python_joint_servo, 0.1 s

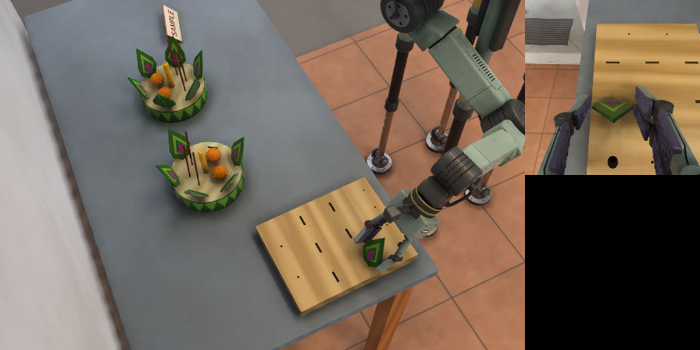R joints -110 62 60 105 102 87 16, 577 450 809, 61 0 -79, 1 -100 0, 61. Torso joints 553. Base. Camera 933 844 1913, -17 -51 -84, -90 42 -7
arm.servo_j([-1.915, 1.083, 1.050, 1.838, 1.786, 1.517, 0.274])
arm.gripper.move(0.061)
torso.move(0.553)
base.move(0.000, 0.000, 0.000)

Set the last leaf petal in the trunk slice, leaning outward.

arm.servo_j([-1.907, 1.073, 1.063, 1.830, 1.803, 1.502, 0.277])
